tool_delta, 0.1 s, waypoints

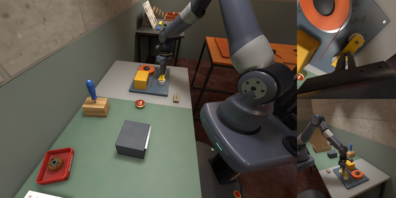R 108 463 763, 1 100 -1, 70 0 72, 10. Base. Camera 534, 2 68 73, 100 -3 0

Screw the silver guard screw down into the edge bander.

R501500499500501488498 B501500500
